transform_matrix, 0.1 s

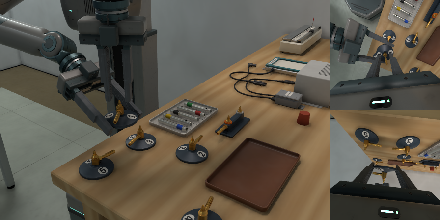R 509 455 100, 15 85 -50, -98 17 0, 79. L 508 450 163, -1 -1 -100, -43 90 -1, 32. Camera 1003 866 446, -76 -46 -45, -51 86 -1
right matrix: -0.092 -0.985 0.149 0.509 -0.494 0.175 0.852 0.455 -0.865 0.004 -0.503 0.100; gripper: 0.079
left matrix: -0.903 -0.429 -0.010 0.508 -0.429 0.903 -0.015 0.450 0.016 -0.009 -1.000 0.163; gripper: 0.032

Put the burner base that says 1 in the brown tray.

right matrix: -0.091 -0.985 0.149 0.508 -0.493 0.175 0.852 0.455 -0.865 0.004 -0.502 0.100; gripper: 0.069
left matrix: -0.900 -0.437 -0.004 0.508 -0.436 0.900 -0.021 0.449 0.013 -0.017 -1.000 0.139
